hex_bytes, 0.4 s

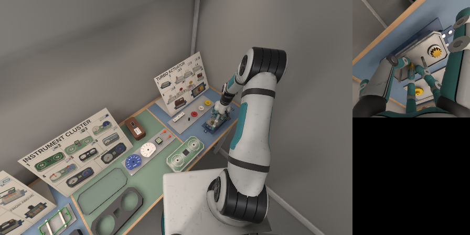R 286 855 591, -2 100 0, -69 -1 72, 18, tips 0 -17 147, 112 -36 130, 10 14 146, -10 13 146, -111 -36 130. Camera 1763, 0 83 56, 100 0 0

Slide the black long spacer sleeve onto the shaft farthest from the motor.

81380F60C800800800DD98007DF80980080080081381F80A7E881580B800800800
